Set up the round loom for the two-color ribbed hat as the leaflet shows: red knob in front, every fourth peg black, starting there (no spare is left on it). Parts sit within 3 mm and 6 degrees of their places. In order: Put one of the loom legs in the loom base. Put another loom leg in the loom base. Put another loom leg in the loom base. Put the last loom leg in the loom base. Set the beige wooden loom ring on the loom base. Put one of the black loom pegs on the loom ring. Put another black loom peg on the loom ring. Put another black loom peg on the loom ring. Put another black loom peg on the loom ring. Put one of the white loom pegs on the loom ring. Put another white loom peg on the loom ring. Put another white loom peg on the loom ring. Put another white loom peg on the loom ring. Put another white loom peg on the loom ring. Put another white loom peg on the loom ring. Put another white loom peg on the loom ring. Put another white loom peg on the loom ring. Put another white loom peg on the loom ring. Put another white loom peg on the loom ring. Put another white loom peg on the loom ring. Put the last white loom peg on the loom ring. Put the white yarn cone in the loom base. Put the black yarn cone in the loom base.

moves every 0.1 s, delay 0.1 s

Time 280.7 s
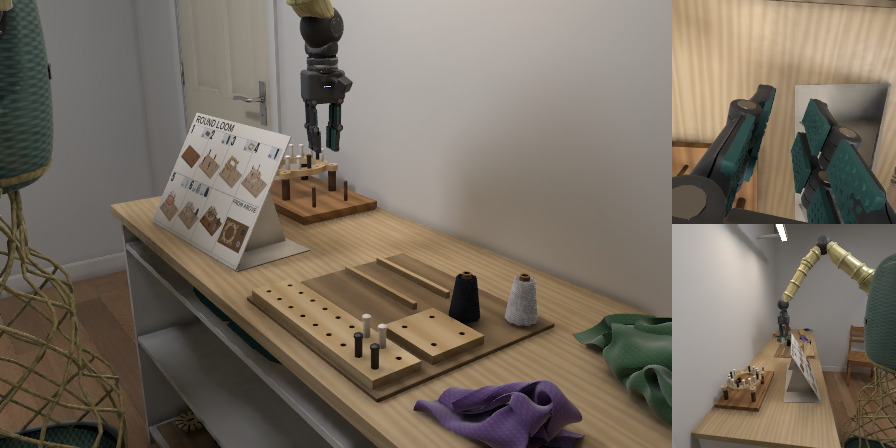C519 R493570576500600501407500464026e441415527

R512509449500497500500
R512509449500497500500
R511508449499497500500e504507463
R511508449499497500500e503508462
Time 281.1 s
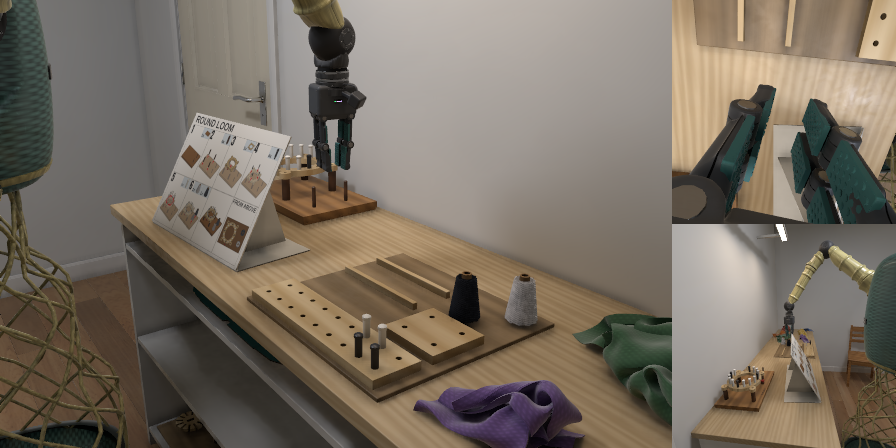C519 R498574554500600501409500459026e444418510

R512508449499497500500e502508463
R512509449e501509463
R512509450500498500500
R512509449500497499500
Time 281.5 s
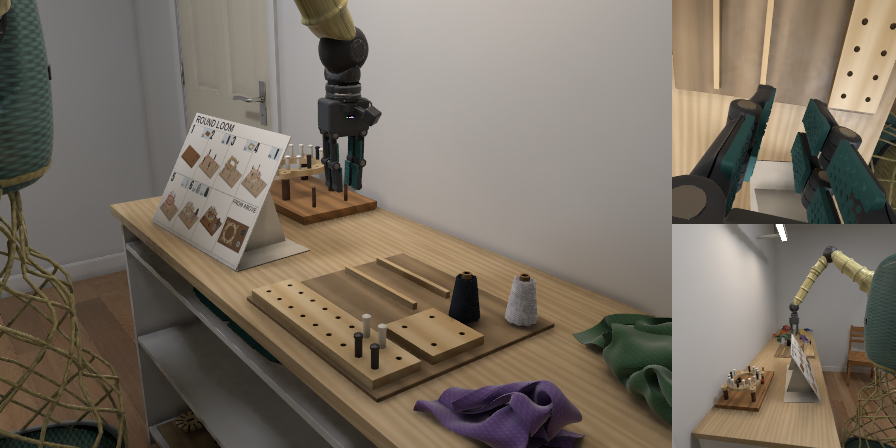C519 R503578531499600500410500456026e445422492

R512508449499497499500e498511465
R511508450499497500500e498513463
R512509449499497500500e497514463
R512509449500497500500e496515465
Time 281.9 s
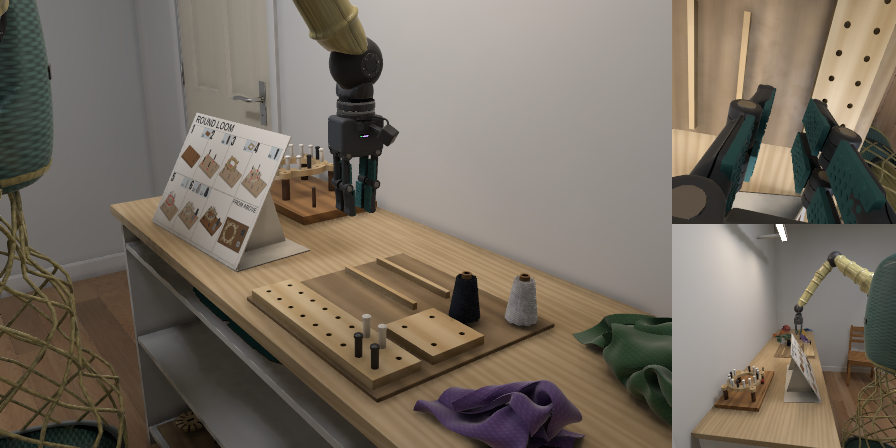C519 R508581508500600501413500452026e444428475

R512509449500497500500e494516465
R512508450499497499500e494517466
R511509452499498499500e494518468
R510511453499498500500e495519471
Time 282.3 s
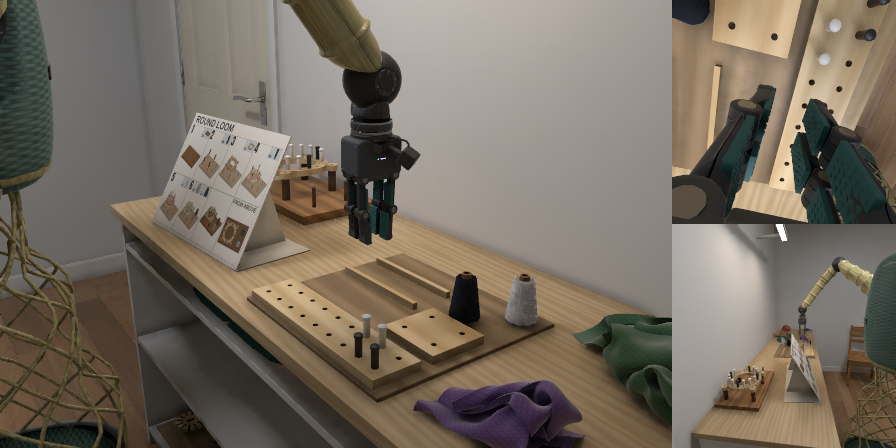C519 R514585486500600501415500448026e441435458

R509515458499498500500
R509518464500498499500
R506522471500498500500
R504524478
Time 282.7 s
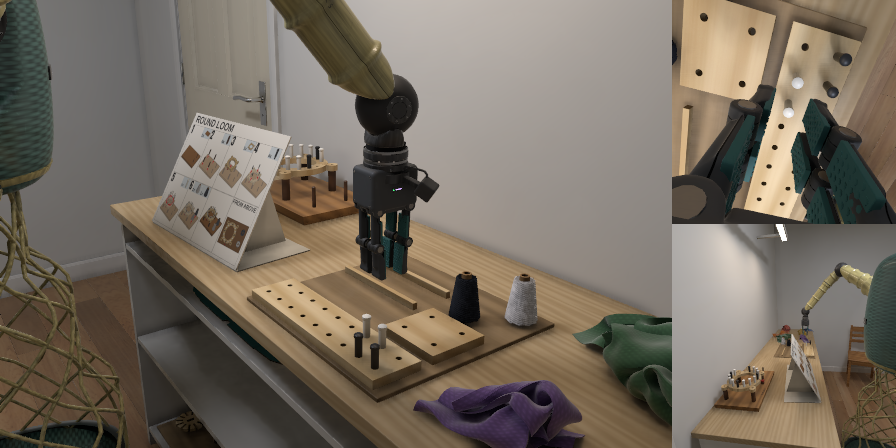C519 R518593468500600501416500445026e440444447

R503524485499499499500e507520494
R502522491
R500519496
R500515499
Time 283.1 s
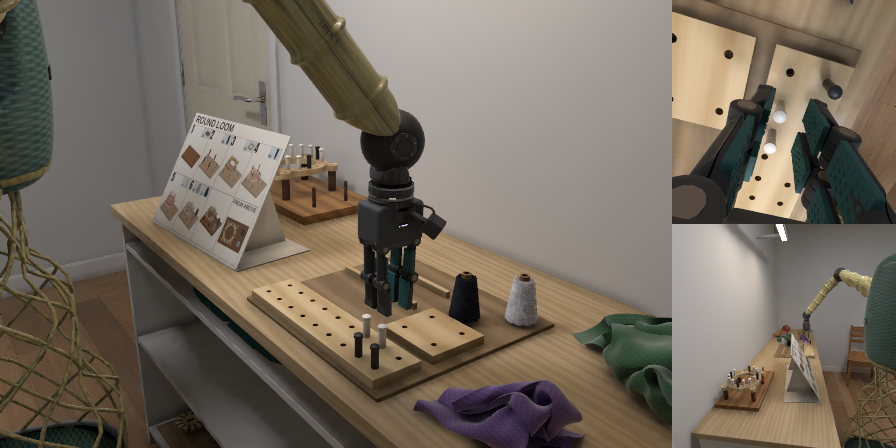C519 R519603462500600500417500444026e442453443

R500511501
R500508501
hold
hold
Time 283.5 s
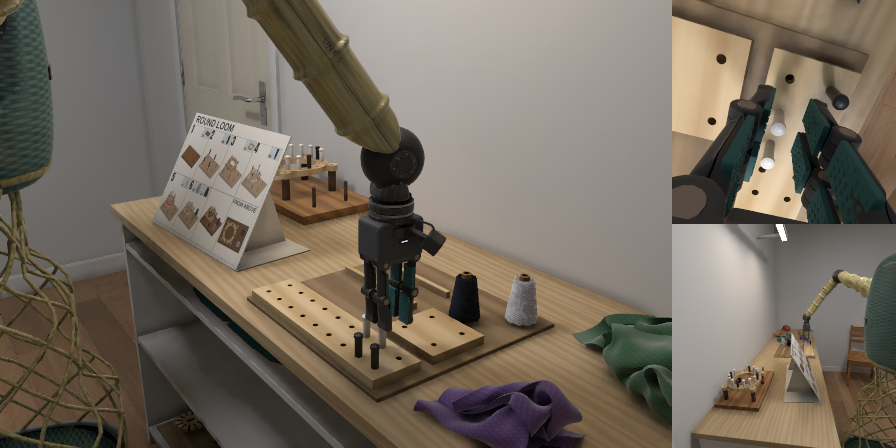C519 R519608461500600500417500444026e445457444

R499499501
hold
hold
hold
R499499501
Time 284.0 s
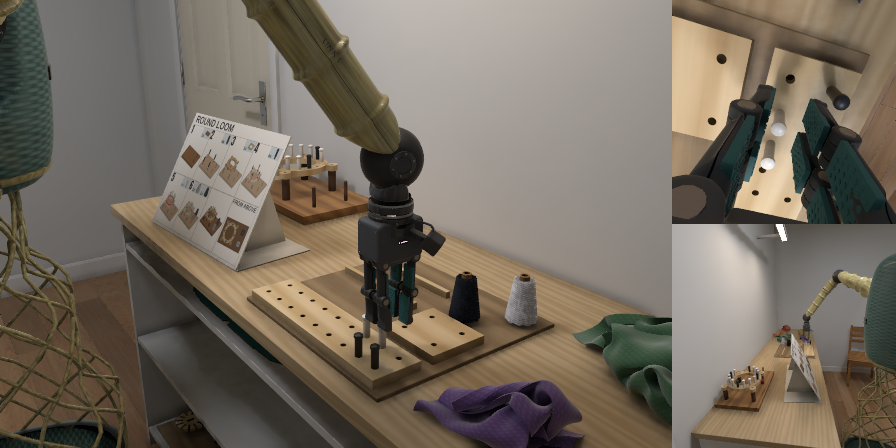C519 R519608462500600500417500444026e445457444

hold
hold
R499499501
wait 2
R499505501
R499511501
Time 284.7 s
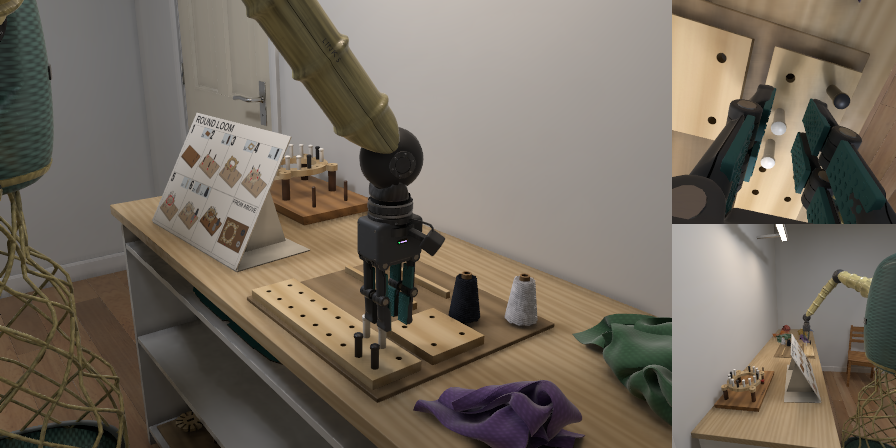C519 R519608462500600500417500444026e445457445

R500513500e504511499
R501510500
R499506500
hold
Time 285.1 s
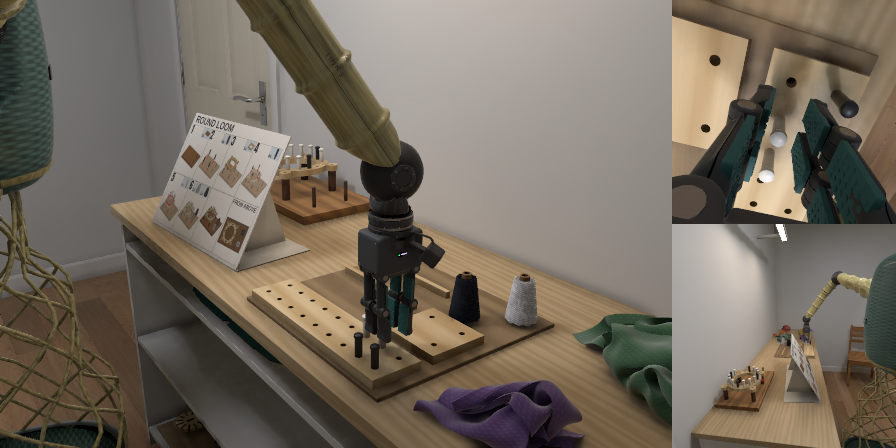C519 R519613462500600500417500444026e446461445

hold
R500498502500500500481
hold
hold
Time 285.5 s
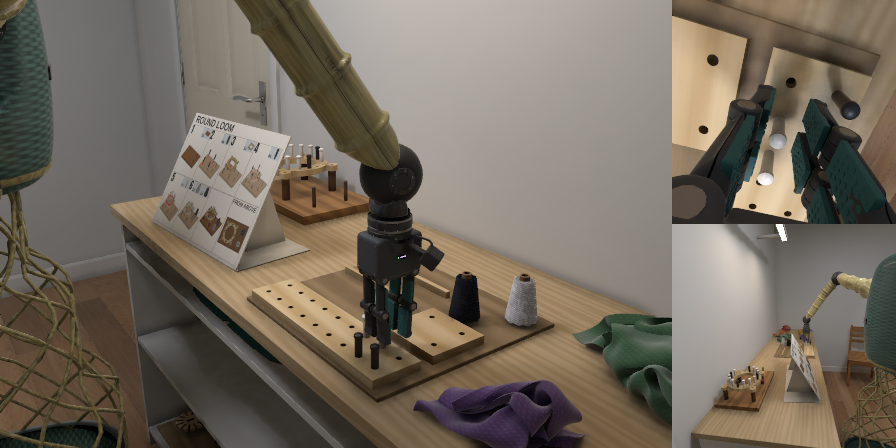C519 R519614462500600500417500444026e447461445

R499500500
R499499500
R499493500
R500486501
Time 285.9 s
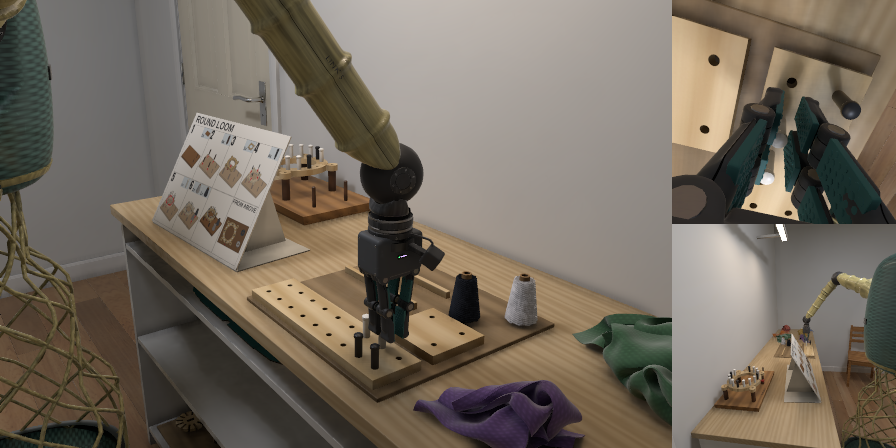C519 R519614462500600500417500444013e447461445

R499478501
R499471502e490482497
R498461509500499500500e487476498
R497456518500497501500e486470503
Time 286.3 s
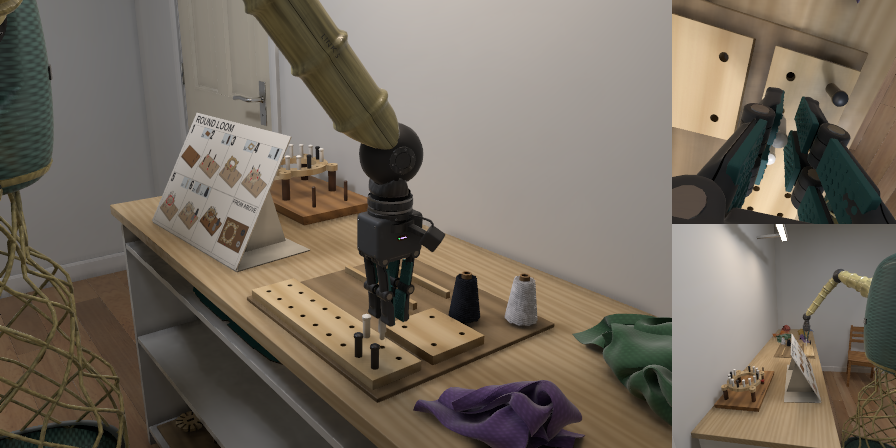C519 R519605462500600500417501444013e443455444

R495461531499495501500e492471512
R493471542499494501500e499476519
R492483550500493500500e505482524
R492492553500492500500e509488526
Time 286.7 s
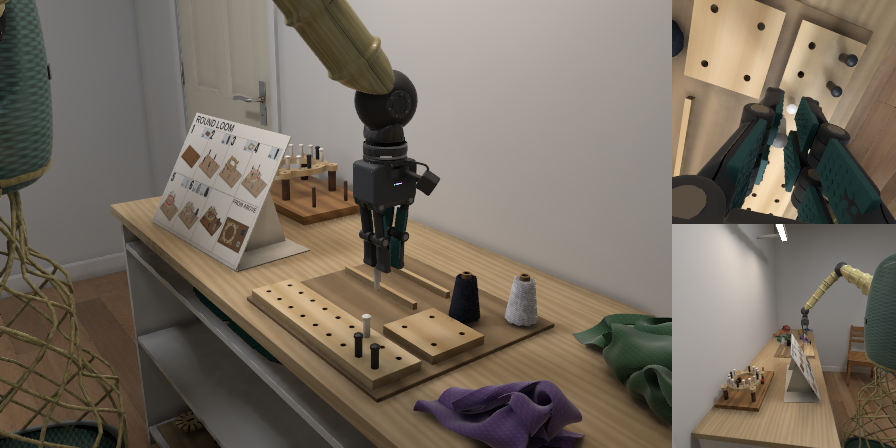C519 R517589474500600500421500439013e440442449

R491496553500492500500e511491528
R492496553501493500500e510492528
R492496553501493501500e510493529
R492496554501492500500e510494531
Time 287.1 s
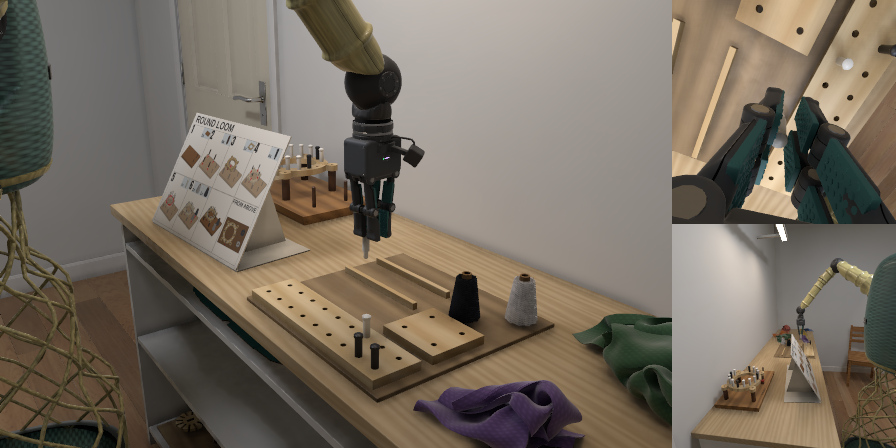C519 R514586497500600500429500430013e444437462

R492495555500492500500e510494531
R491496554500492500500
R491496553501492500500
R491496553501492500500e507497531
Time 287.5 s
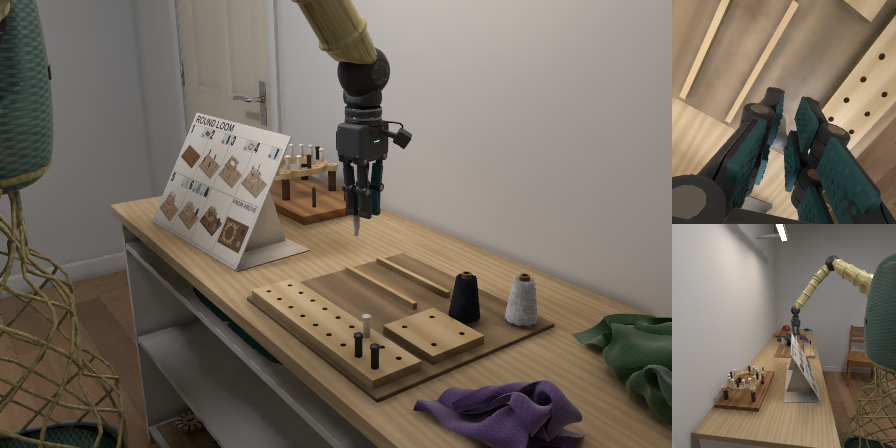C519 R511585521500600499438499422013e449434476

R492495553501492500500e507498530
R492496553500493500500e507499532
R492496553500493500500
R492496553501492500500
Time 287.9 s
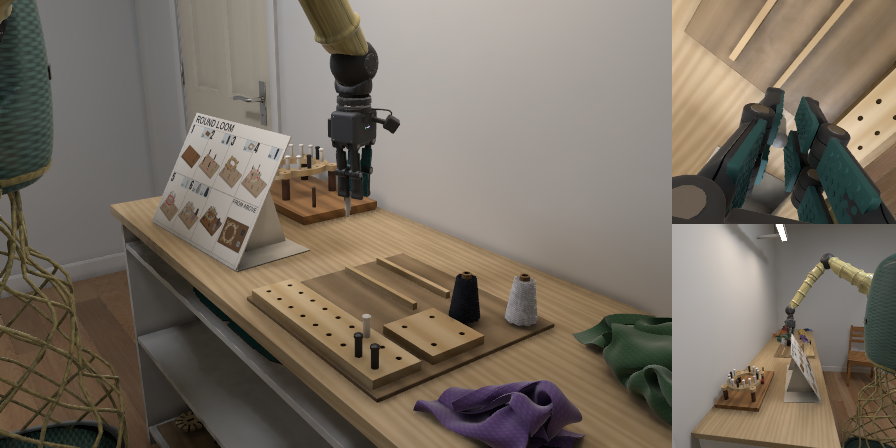C519 R507583544500600499447499415013e452433491

R492496554501492500500e505501532
R492496553501492500500e505503532
R492496553500492500500e504503533
R492496553500492500500e503504533
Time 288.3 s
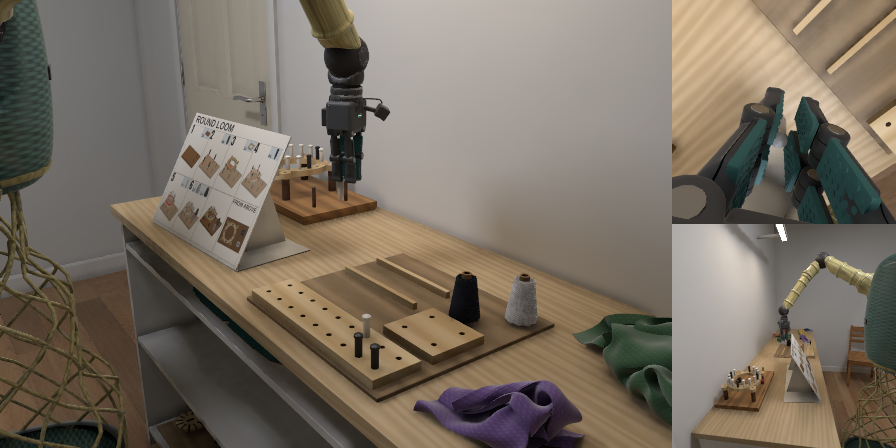C519 R504582568500600500458500409013e455433507

R492496553501492500500e502504533
R491496553501493500500e502505532
R491496553501493500500e502507532
R492496553500492500500e501508533
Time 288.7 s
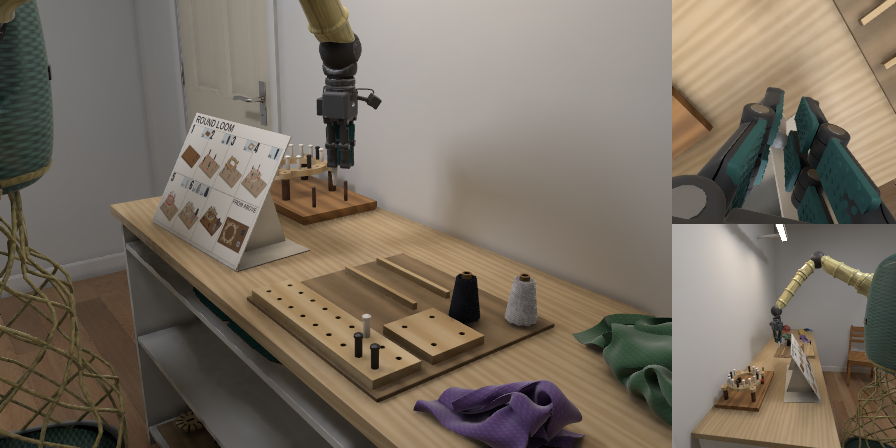C519 R501580591500600500469500405013e456435522

R492497553500492500500e500509533
R492497553501492499500e499509534
R492496553501492500500e499510533
R492496553501492500500e499512533
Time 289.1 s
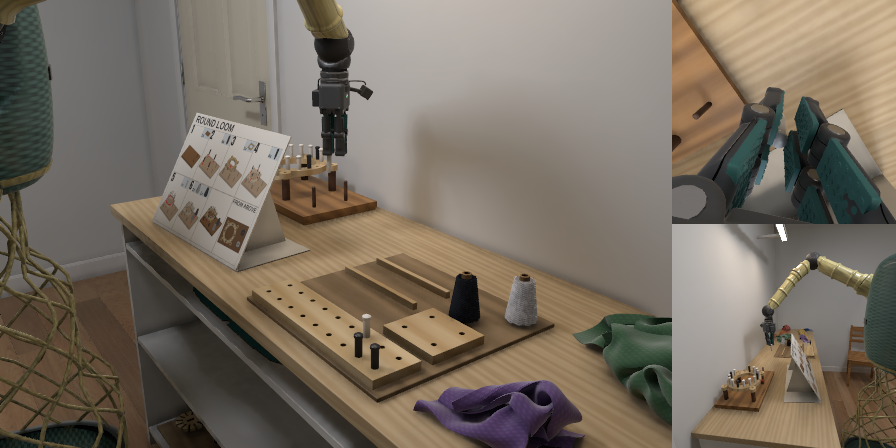C519 R497579614500600499480499402013e456439537

R492496552500493500500e498513533
R492497552500493499500e496513534
R492496553501492499500e495514534
R491497554501492500500e495516534
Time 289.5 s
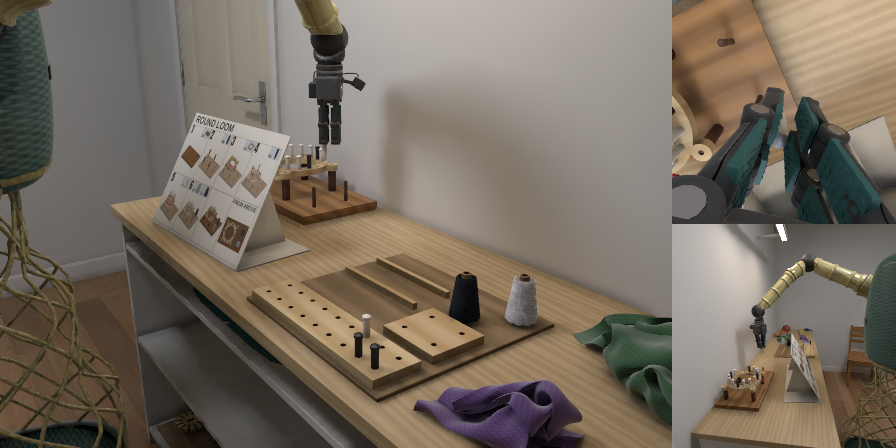C519 R494577638500600499492499400013e455444552

R492496553501492500500e494517534
R492498552501492500500e493519535
R492501552500493499500e492523535
R492505548500493499500
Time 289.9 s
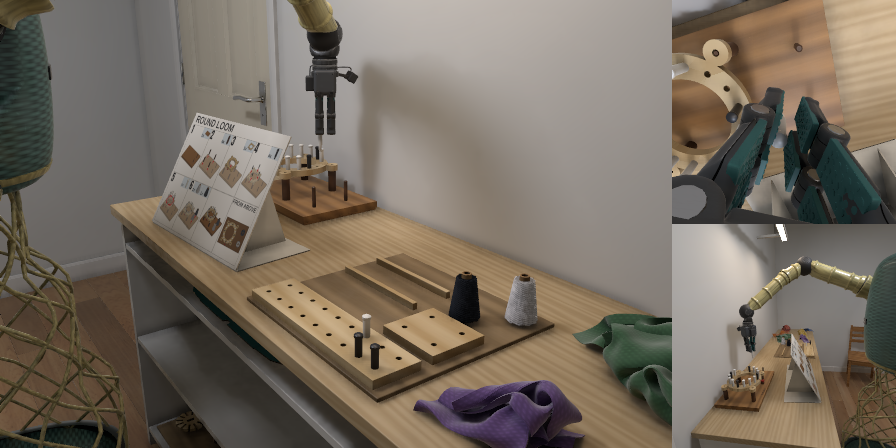C519 R491576661499600500504500400013e453452568

R494512534501495500500
R498515518501497500500
R500510506
hold
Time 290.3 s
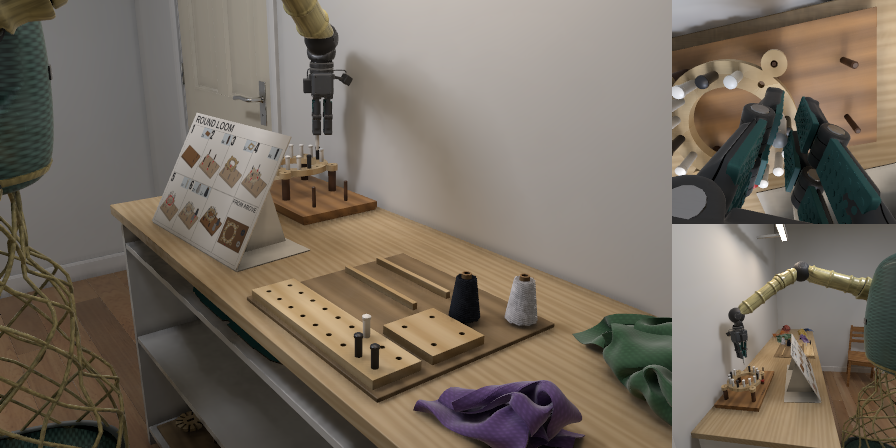C519 R489580677499600500512500401013e451462579

hold
hold
hold
hold
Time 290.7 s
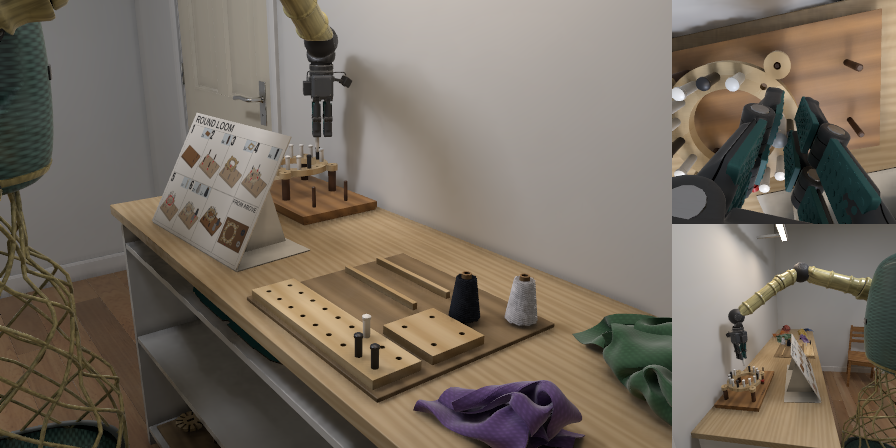C519 R488581677499600500512500401013e451463580

R501500498
R501500498
R501500499
hold
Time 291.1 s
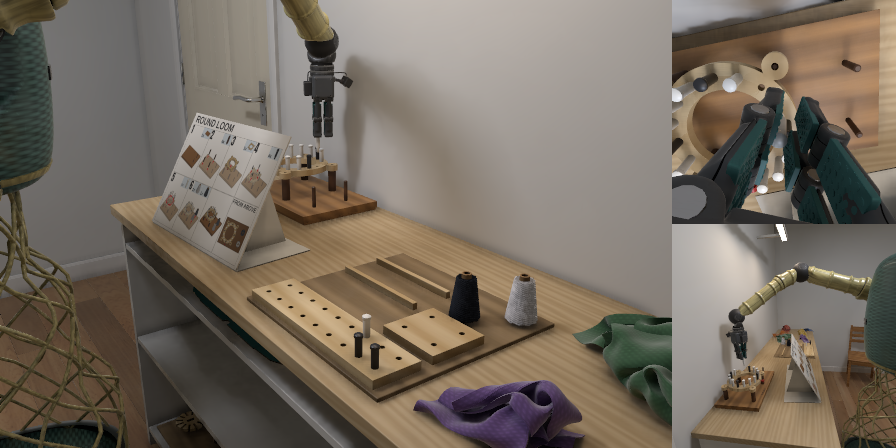C519 R489581676499600500512500401013e451463579

hold
hold
R498510501
R497520502500501499500
R497524503
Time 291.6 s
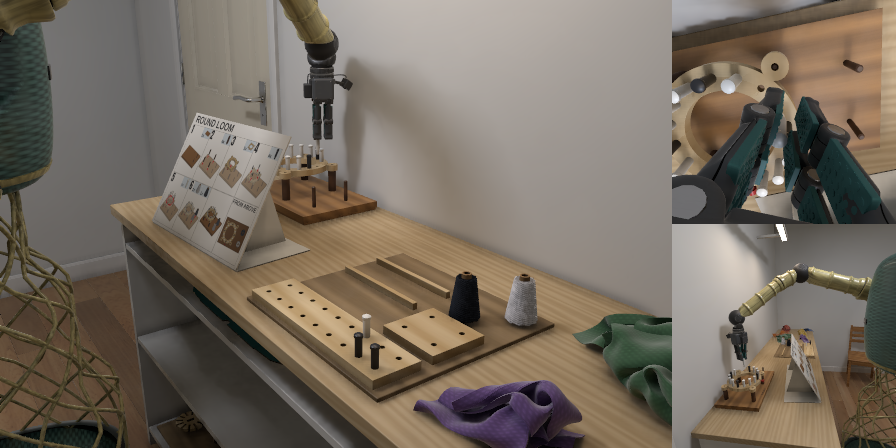C519 R488584677499600500512500401013e451464580

R499519502
R499514500
R500510499e504509499
R500509500e503508499
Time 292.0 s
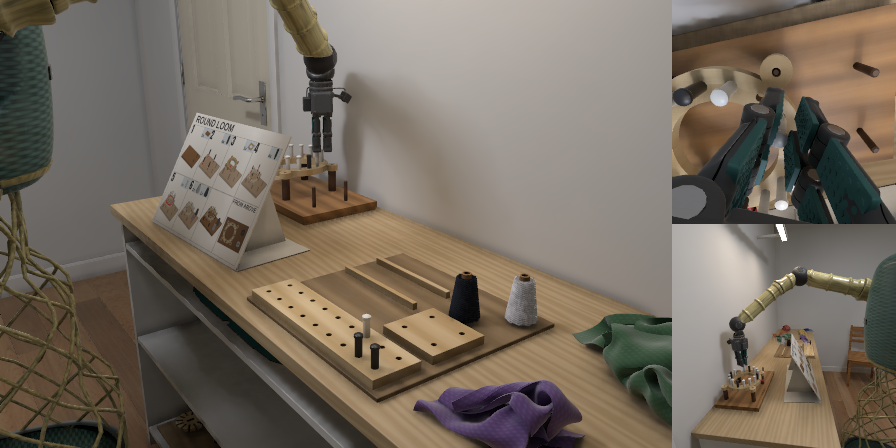C519 R488592677500600500511500401013e451469583

R499509500
R499505500
hold
hold
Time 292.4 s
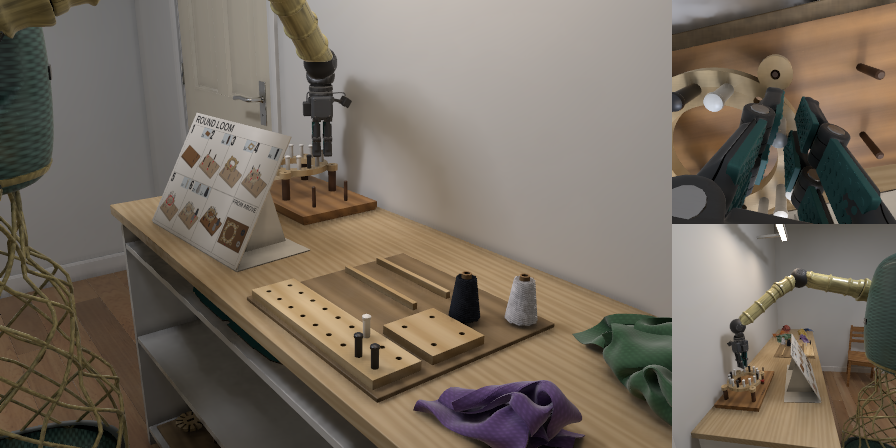C519 R488594677500600500511500401013e452471583

R500501500500499500510
R500501500500499500507
R500501500500500500500
hold
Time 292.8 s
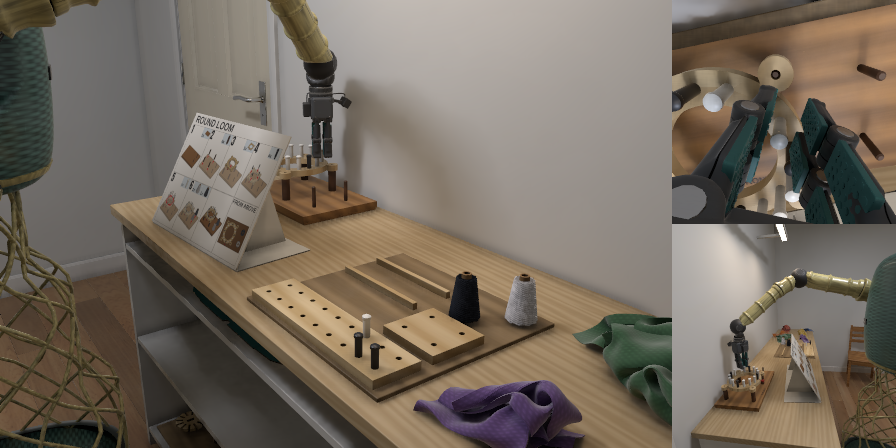C519 R488595677500600500512500401021e452471583

R499493500
R499483500
R500470498
R501458494
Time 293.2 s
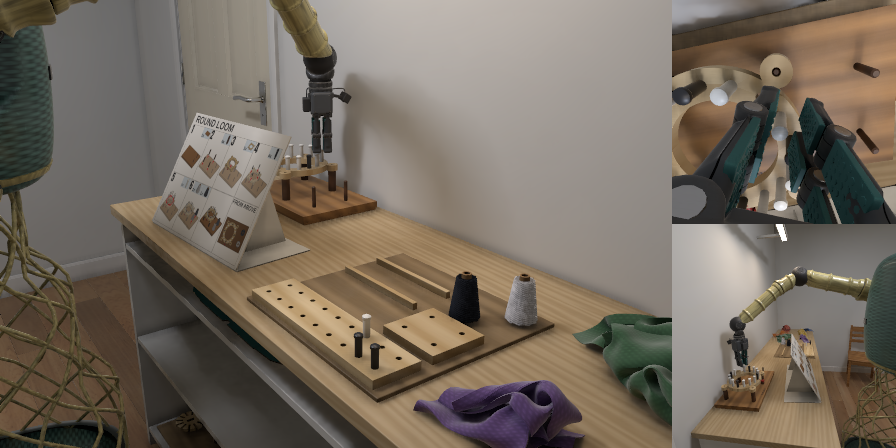C519 R488590677500600500512500401020e451469582

R503456483500502500500e501467477
R505464466500503501500
R507478453500504501506
R508493447500504501500e508475461
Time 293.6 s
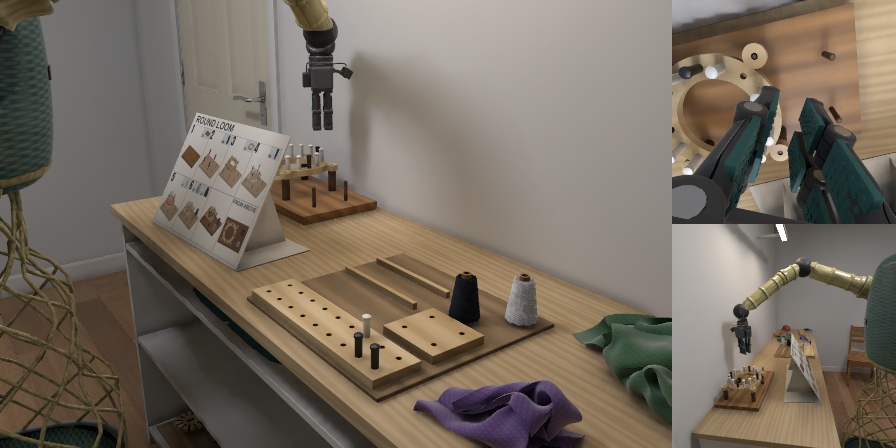C519 R490573667500600501509501400020e451455573

R507502446499504501500e509482461
R507505446499504500500e509485462
R508505445499505500500e507486462
R508505444500505501500
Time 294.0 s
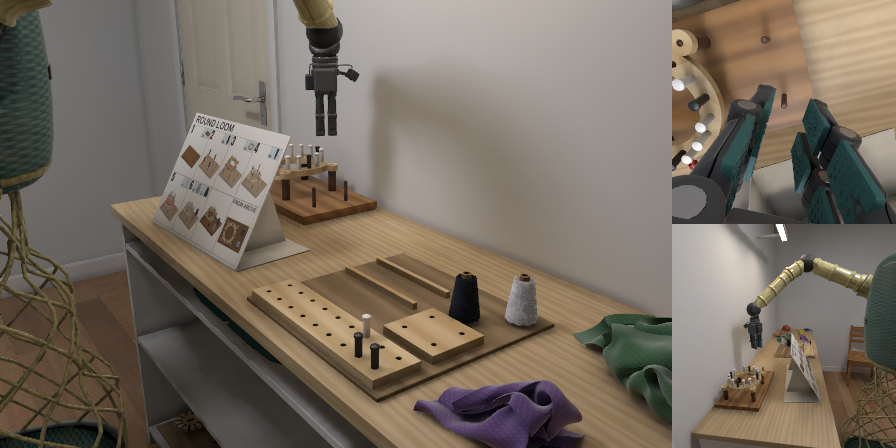C519 R492574643501600500503500400026e455445556

R507504444500504501500
R507505444499504500500e503488463
R507505446499505500500e503491464
R508505446499504500500e502492463
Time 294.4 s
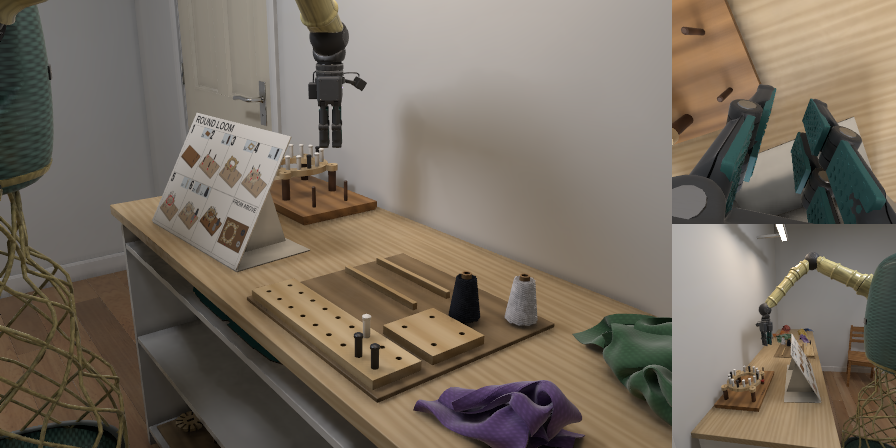C519 R496576618500600501496501400026e456439539

R508504446499504500500e501493463
R507505447499504500500
R507504447500505500500
R507505446500505501500e499496462
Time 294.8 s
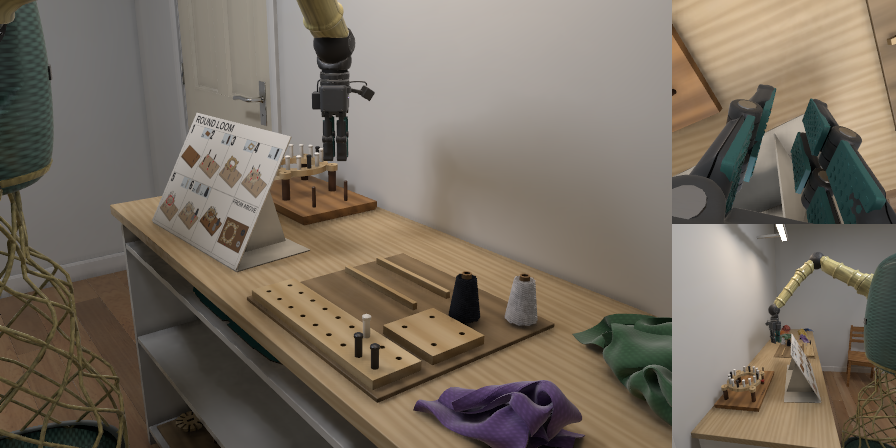C519 R499578594500600500489500401026e456436522

R507505445499504501500e499498461
R508505445499504500500e498499462
R508505446499504500500e496498462
R507504446499504500500e495499462
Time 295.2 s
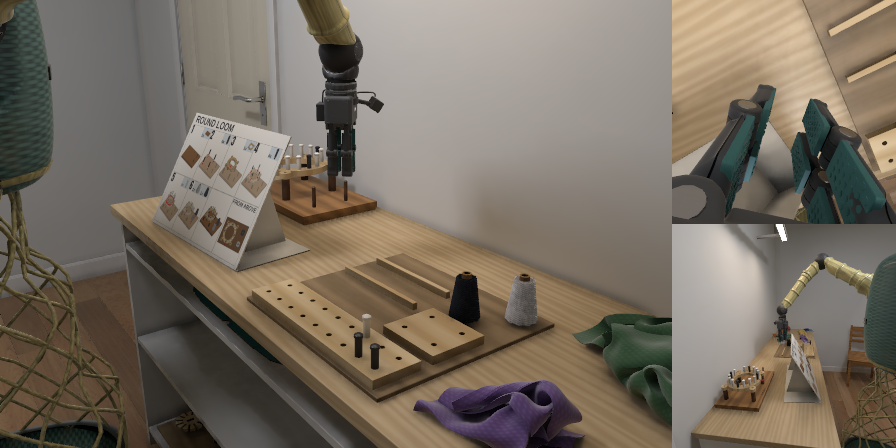C519 R502580570500600501482501402026e456434505

R506504446500505500500e494500462
R508504446500505500500e493501462
R508505446499504500500e493503463
R507505446499504500500e492504464
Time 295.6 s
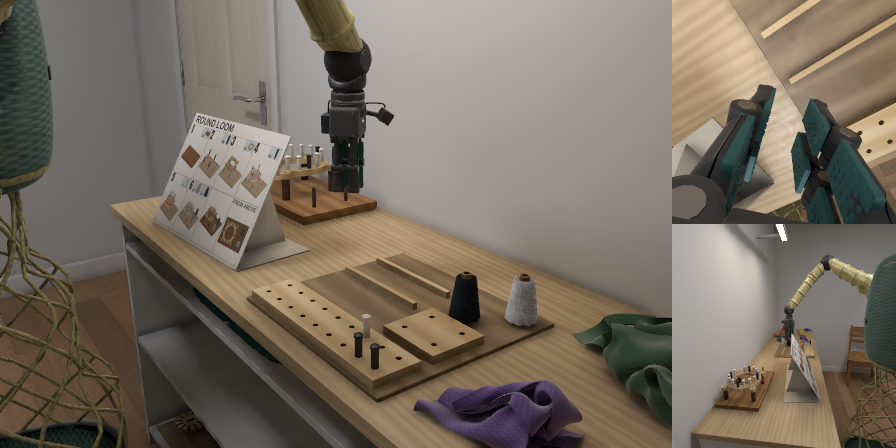C519 R505582546500600501476501403026e453435487

R507505446499504500500e491504464
R507505446499504500500e490506464
R507504446499505500500e489506464
R507504446500505500500e488507465
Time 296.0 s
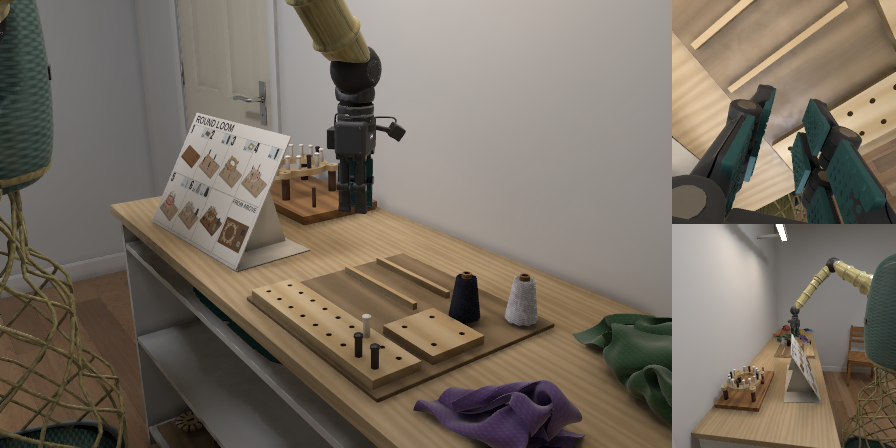C519 R508585522500600500470500405026e449437471

R508505446500504500500e488508466
R507505447499504500500e488510467
R507505447499504500500e488510469
R507507447499504500500e488512470
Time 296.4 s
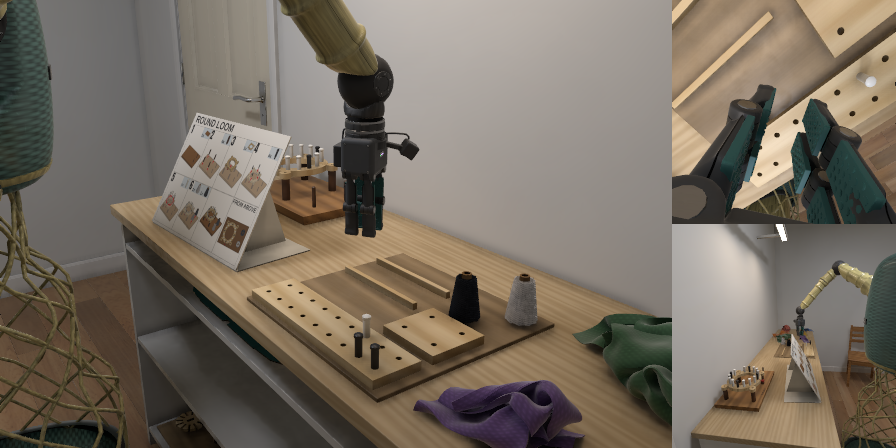C519 R511587498500600501463501407026e443441454

R507513451499504500500e492515475
R506520458499504499500e496518480
R504525467499503500500e501519487
R503527477499502500500e505519493
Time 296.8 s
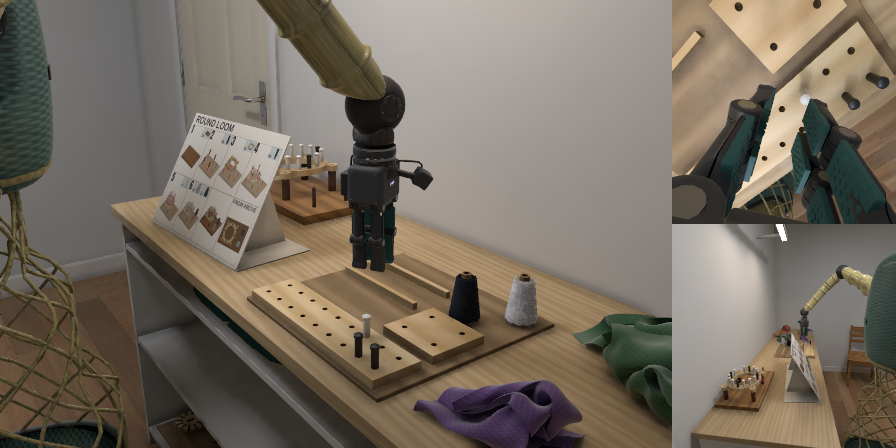C519 R514594477500600500458500409026e439448442

R501526486e507516498
R500523493500501499500
R500518497
R500512499
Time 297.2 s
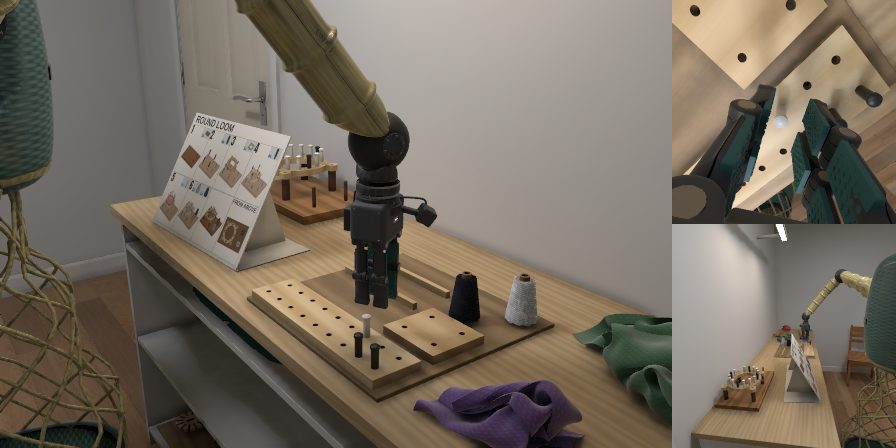C519 R515605471500600500456500410026e441456440

R500507501
hold
hold
hold
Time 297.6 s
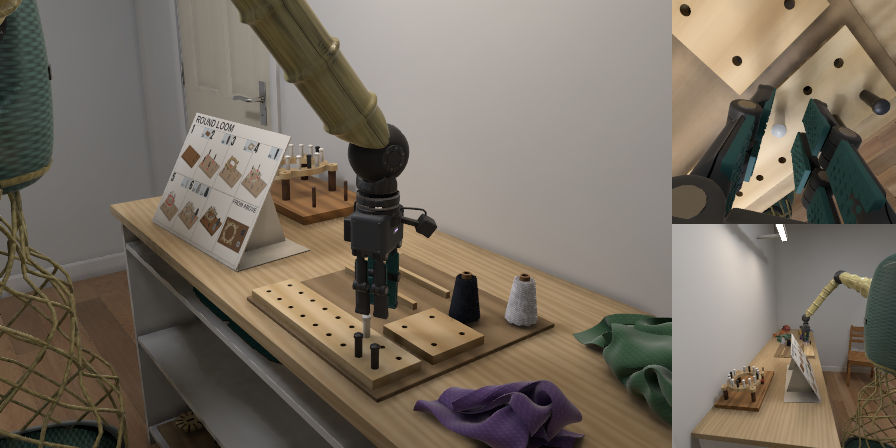C519 R515608471500600500456500410026e443459441

hold
R499499501
R498498502
hold
hold
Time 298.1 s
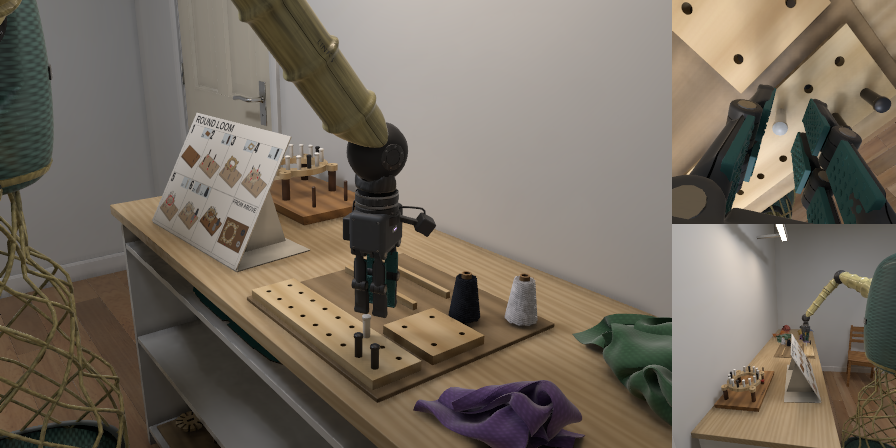C519 R515608472500600500456500410026e443458441

hold
R500506500
R500511500
R499513500
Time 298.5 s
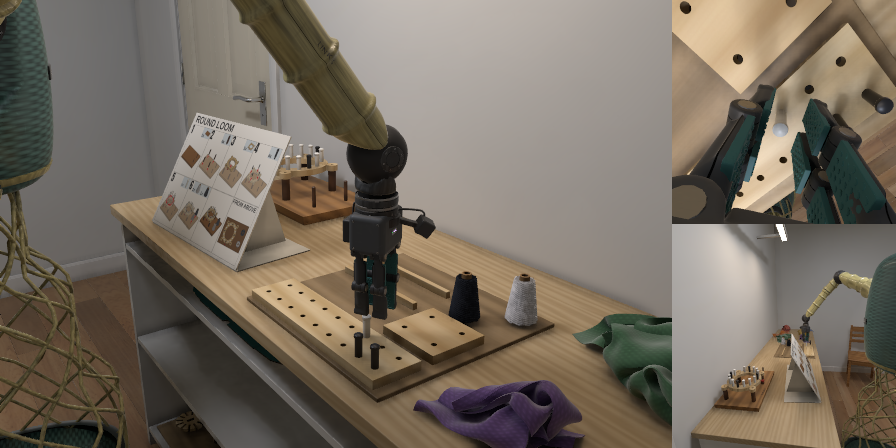C519 R515610472500600500456500410026e443459442

R499511500
R500505501
hold
R499499501
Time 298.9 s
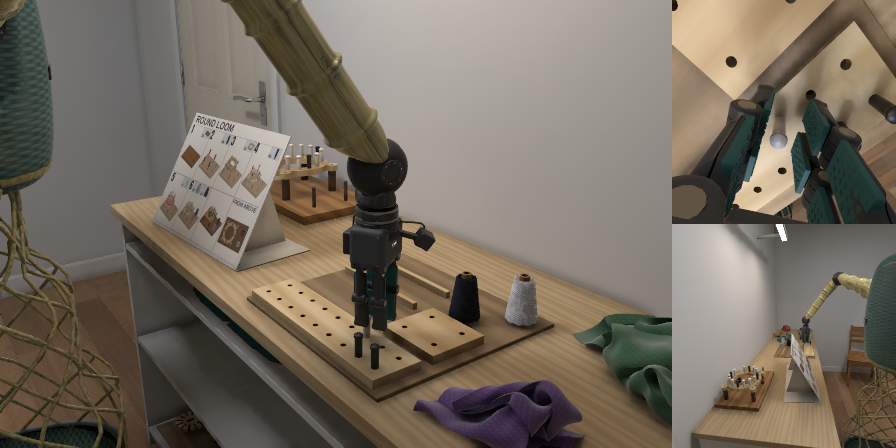C519 R515613471500600500456500410026e445461443

R499499501500500500481
hold
hold
hold
